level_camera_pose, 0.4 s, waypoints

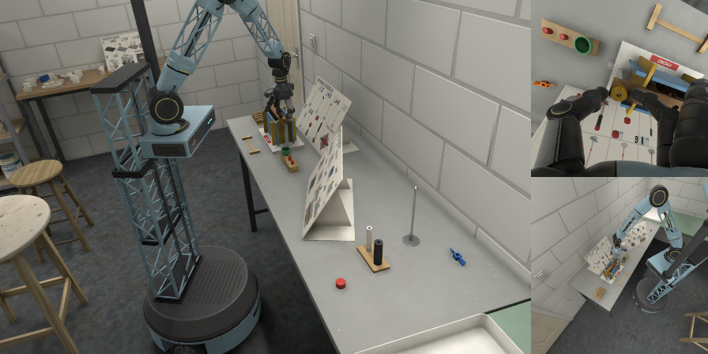R 2 848 1939, 0 100 -1, -53 1 85, 38, tips 0 -32 176, 30 119 162, 0 30 178, -30 125 157. Base. Camera 1034, -6 52 85, 99 11 0
R500712735500600499447501585038t500500500i500500500m500500500r500500500 B500500500

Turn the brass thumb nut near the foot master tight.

R500713735500600499404500526030t500506500i500506494m500495500
